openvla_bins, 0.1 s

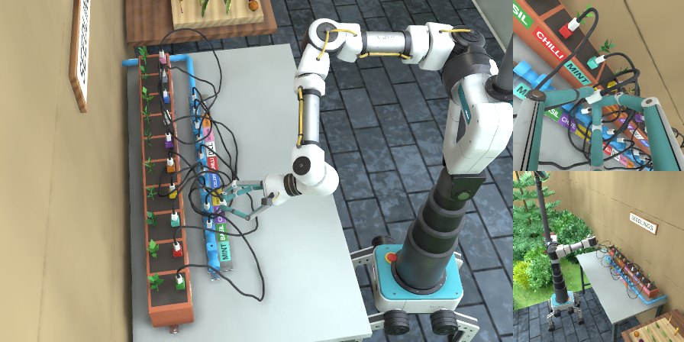R -92 82 1601, -86 22 46, -14 -97 20, 10, tips 0 -14 198, -6 6 193, -11 3 197. Base. Camera 2294, 0 -62 -78

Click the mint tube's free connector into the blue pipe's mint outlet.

124 137 131 126 126 132 61 128 128 128 128 128 128 128 128 128 128 128 128
